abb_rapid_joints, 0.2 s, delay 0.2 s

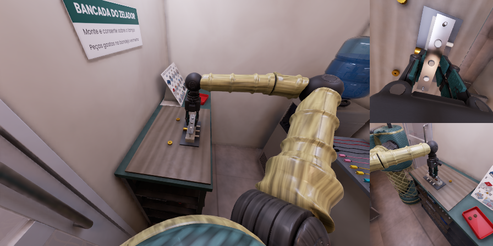R joints 142 73 44 122 -76 -86 86, 579 -409 106, 0 1 -100, -68 -73 -1, 34. Torso joints 563. Head -34 38. Camera 122 -49 544, 65 -44 -62, -56 -83 0
MoveAbsJ [141.6,72.6,44.3,121.6,-75.7,-86.4,85.9], vmax, fine, tool0;
g_MoveTo 33.8;
Set_torso [563.0];
Set_head [-34.1,37.9];

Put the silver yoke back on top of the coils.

MoveAbsJ [141.6,72.6,44.2,121.7,-75.8,-86.4,85.9], vmax, fine, tool0;
g_MoveTo 45.9;
Set_head [-34.0,37.9];
